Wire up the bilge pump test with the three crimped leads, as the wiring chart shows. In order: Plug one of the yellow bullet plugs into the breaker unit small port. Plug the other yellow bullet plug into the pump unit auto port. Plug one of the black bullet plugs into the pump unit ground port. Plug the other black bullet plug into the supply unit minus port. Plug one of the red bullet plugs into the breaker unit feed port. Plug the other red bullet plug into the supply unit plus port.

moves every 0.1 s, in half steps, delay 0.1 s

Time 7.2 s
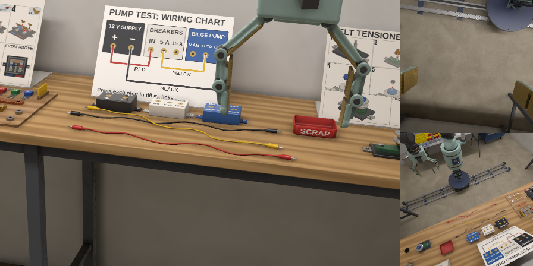C522 R543576464500600500401500512176e483409405

hold
R494500511500504500500
R485500525500508500500
R469502547500512500500
R455504569502516501460
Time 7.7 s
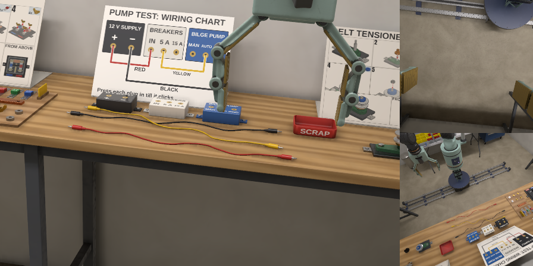C522 R540576468500600500402500518176e482409407

R445506587502518501460
R441508592503520503460
R441508592503520503460
R441508592505518504460
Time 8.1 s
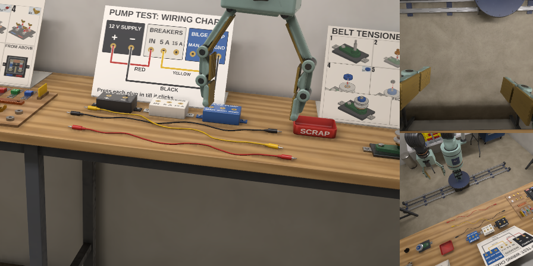C522 R528578487500600500405500532131e479412417

R439510593505518504460
R438510595505518504460
R437512597506520502460
R438512595506520502460
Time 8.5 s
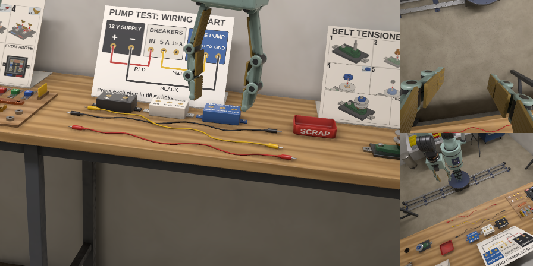C522 R516580506500600501410499544075e475416429

R438512595506518502461
R439514598505518504500
R439516598505518504500
R440516596505520504500
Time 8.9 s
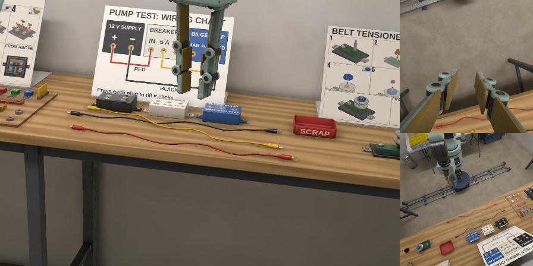C522 R503583526500600502417499556036e471421441

R438516595506520502500
R439518598506520502500
R440518596506518502500
R441518594507518504500
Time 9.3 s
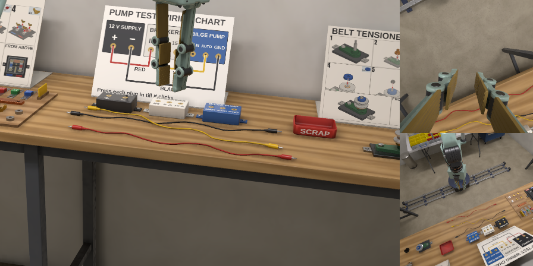C522 R490586546500600503426498567036e465429454

R441520594507518504500
R441522594506520502500
R441522594506520502500
R441522592506518502500
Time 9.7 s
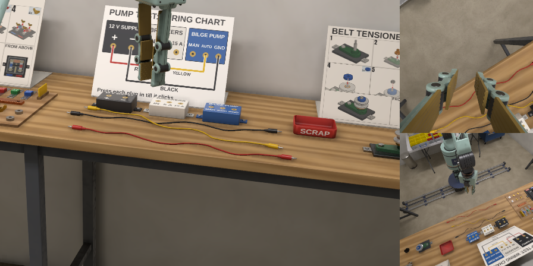C522 R478590565499600504436496577036e460438467

R446524589506518502500
R444526589506520502500
R445526587506520502500
R447524588508518503500
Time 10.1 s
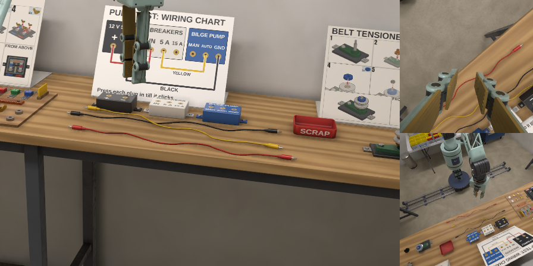C522 R466595583499600505448495585036e454449479

R448528586506518502500
R451528583506520502500
R451528581506520502500
R452530579506518502500
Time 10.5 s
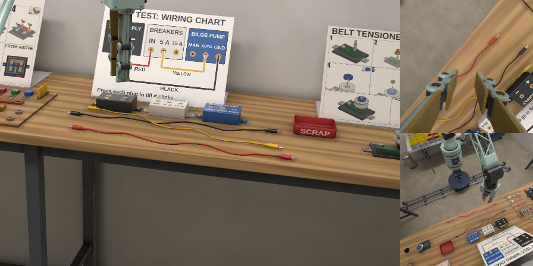C522 R456600601499600506460494592036e449462491

R453530575506518502500
R454532573506520500500
R457532572506520500500
R457532570506518502500
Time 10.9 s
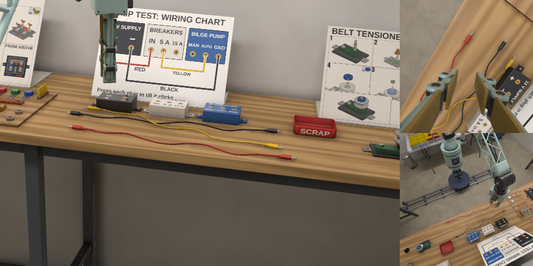C522 R446606616500600507473493596036e443476501

R460534567506518502500
R464534564506520502500
R465536560506520502500
R465536558506518502500
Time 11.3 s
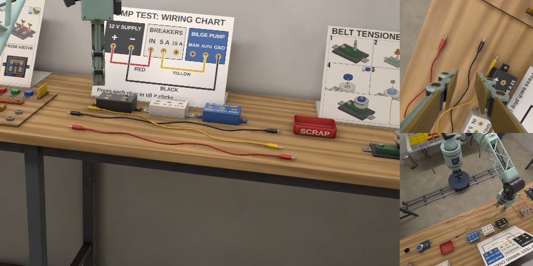C522 R438613629501600508487492599036e438493510

R467538554506518500500
R470536551506520500500
R473538548506520502500
R475538542506518502500
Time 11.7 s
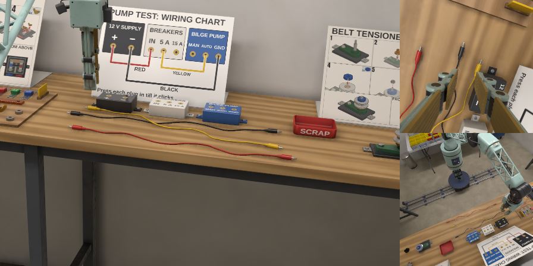C522 R431621639501600510501490600036e434510516

R480534535506518502500
R484528528504520501500
R491520520504518501500
R494516513504512501500
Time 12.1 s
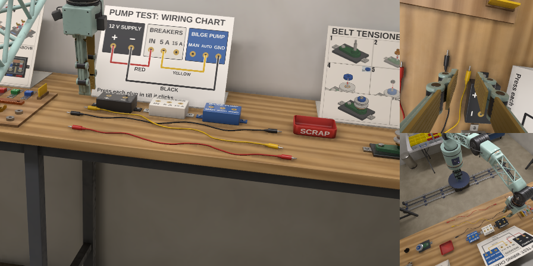C522 R428627645502599511515489598036e432523520

R497506508504506501500
hold
hold
R500500500500500500500
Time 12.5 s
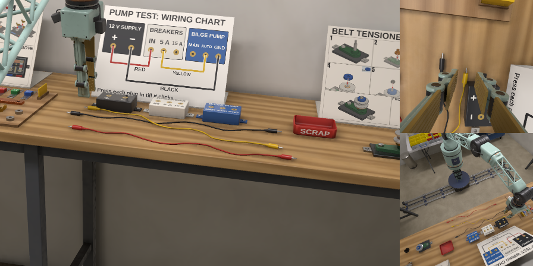C522 R427627646502599512517488598036e431523520

hold
hold
R500502500500500500485
R500512500
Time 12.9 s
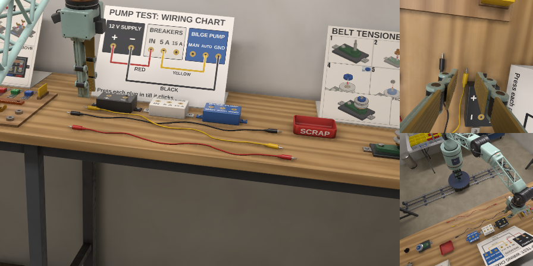C522 R427628646502599512518488598036e431524520

R501526503
R503536503
R502540505
R502540505
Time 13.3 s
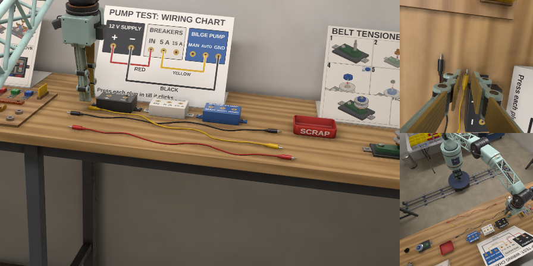C522 R428634647502599512518488598021e432529521

R501536504
R501522503
R501512503503502499500
R501510503
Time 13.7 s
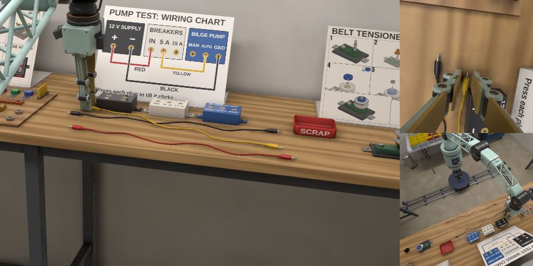C522 R428639647502599512518488598021e432532521

R500508500500500500500
hold
hold
R500504500500500500479
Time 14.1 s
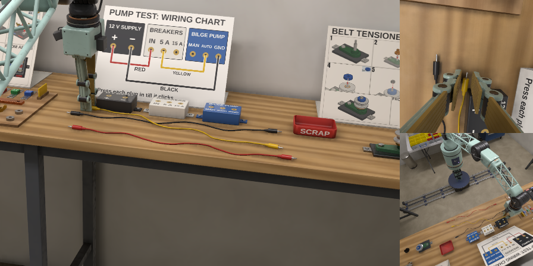C522 R428640647502599512518488598021e432533522

hold
hold
hold
hold
hold
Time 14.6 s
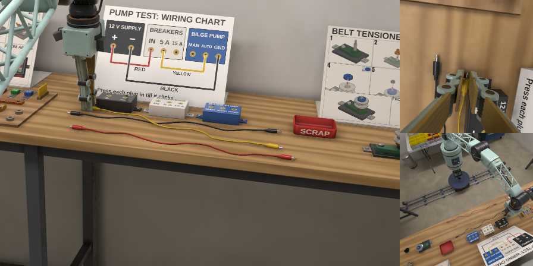C522 R428640647502599512518488598011e432533522

hold
hold
R473494499
R441488501503500499500
R407490506505502498500
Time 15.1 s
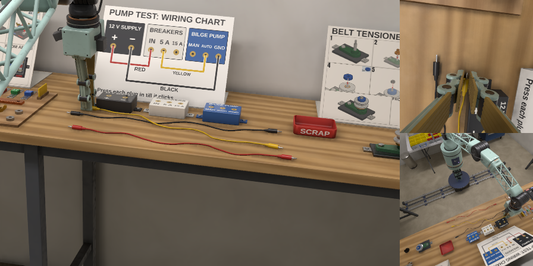C522 R425640647501599512518488598010e429532521

R395498511505502498500
R418508512505500498500
R451508509504500499500
R479502506
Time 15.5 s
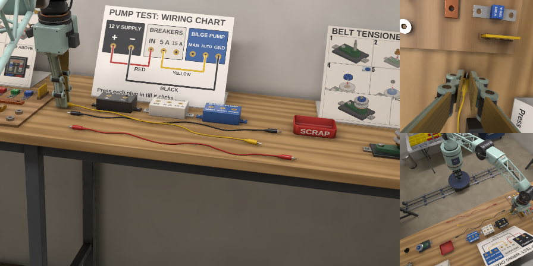C522 R407640649505599515518484597010e418536521

hold
hold
hold
R499498502500500500512
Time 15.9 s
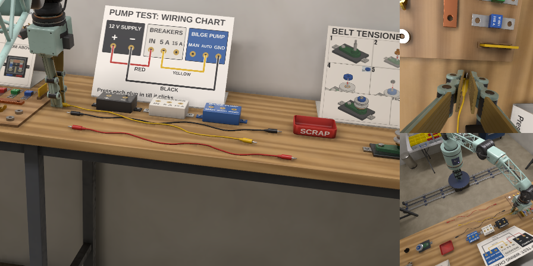C522 R405640650503599516519484597010e418535521

hold
R500500500
hold
hold
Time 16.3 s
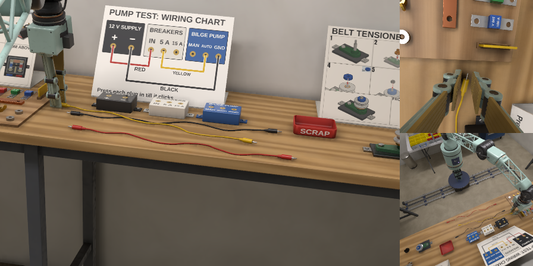C522 R405640650503599516519484597023e418536521

hold
hold
hold
R500494500501500511500
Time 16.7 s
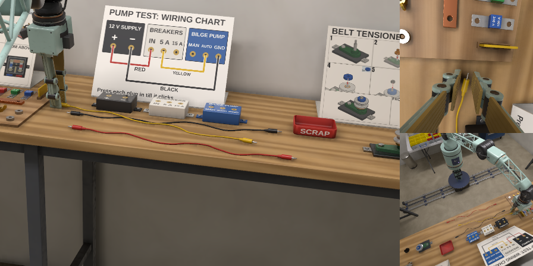C522 R405640650503599516519484597023e418536521

R502488501503500522500
R509478499504500533500
R511474498504500539500
R520474496504500544500
